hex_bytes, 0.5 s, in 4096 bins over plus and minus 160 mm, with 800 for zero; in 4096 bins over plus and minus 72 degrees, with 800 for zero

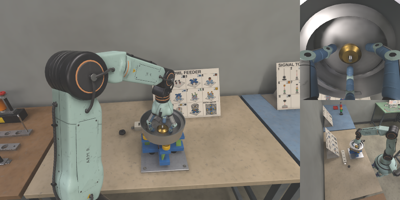R 32 543 611, 0 100 1, -73 0 68, 70, tips 0 -42 146, 40 23 146, -36 21 146. Base. Camera 718, -3 54 84, 100 5 0

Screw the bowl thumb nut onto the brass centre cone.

85A9E942B7FF7FA78185E8008008007CB7E4800800800800800800800
